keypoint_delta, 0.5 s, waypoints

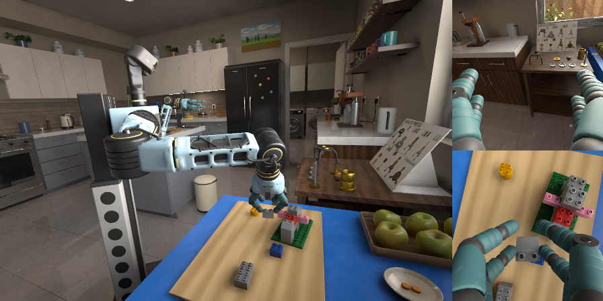R 106 300 566, 8 89 46, 98 1 -19, 19, tips 19 -17 131, 19 17 131, -19 22 132, -19 -22 132. L -168 15 1422, 97 19 -13, -16 14 -98, 112, tips 19 66 131, 19 -66 131, -19 -66 131, -19 66 131. Base. Camera 439, -1 23 97, 100 6 0

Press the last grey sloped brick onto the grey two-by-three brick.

R584475583551499494517498487t500508497i500487495m500483494r500516494 L500500500500500501501500501 B500500500
